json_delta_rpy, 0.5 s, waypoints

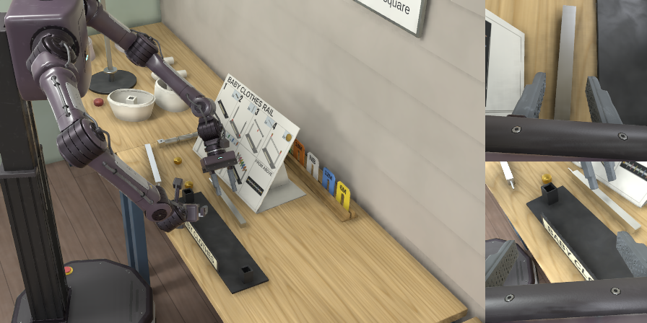R 394 -252 153, 20 82 -53, 98 -21 5, 110. L 534 -47 61, 20 -61 -76, -95 -31 0, 44. Base. Camera 382 -1884 1430, 9 82 -56, 99 -11 0

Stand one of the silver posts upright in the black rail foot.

{"right": {"position": {"x": -0.1, "y": 0.3, "z": 0.0}, "rotation": {"roll": -0.1, "pitch": -0.1, "yaw": 0.0}}, "left": {"position": {"x": 1.1, "y": 1.2, "z": -43.4}, "rotation": {"roll": 0.5, "pitch": 0.2, "yaw": 0.4}}, "base": {"forward": 0.1, "left": 0.1, "turn_left": 0.0}}
